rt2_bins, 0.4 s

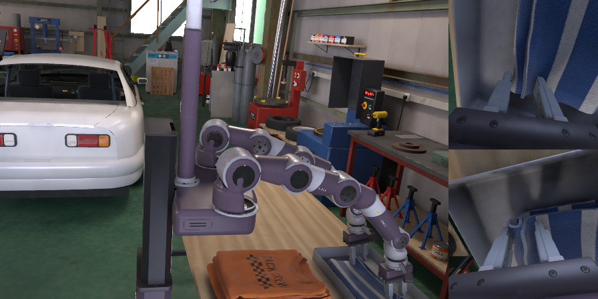R 639 -167 858, 20 1 -98, -98 -4 -20, 37. L 629 66 858, 19 -4 -98, -98 -4 -18, 37. Base. Camera -198 -1227 1654, 20 94 -27, 98 -19 7

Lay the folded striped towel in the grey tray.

0 141 128 129 127 113 128 147 141 128 128 125 113 128 147 128 128 128
